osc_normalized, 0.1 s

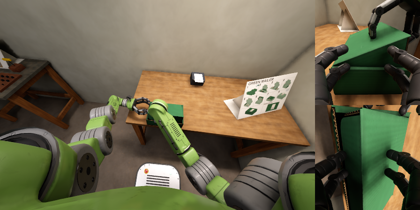R 465 27 114, 42 0 -91, 91 0 42, 65, tips 18 -42 147, 18 39 147, -18 39 147, -18 -44 147. L 523 123 103, -10 -100 -2, -99 10 4, 64, tips 18 40 147, 18 -40 147, -18 -39 146, -18 40 147. Base. Camera 99 8 758, 56 5 -83, 9 -100 0

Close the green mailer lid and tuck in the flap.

[-0.006, 0.007, -0.004, 0.000, 0.012, -0.012, 0.21, 0.000, 0.000, 0.000, 0.000, -0.008, 0.001, 0.000, -0.006, 0.000, 0.000, 0.000, 0.000, 0.000, 0.000, 0.000, 0.000, 0.000, 0.000, -0.03, 0.000, 0.000, 0.000, 0.000, 0.000, 0.000, 0.000, 0.000, 0.000, 0.000, 0.000, 0.000, 0.000, 0.000, 0.000]
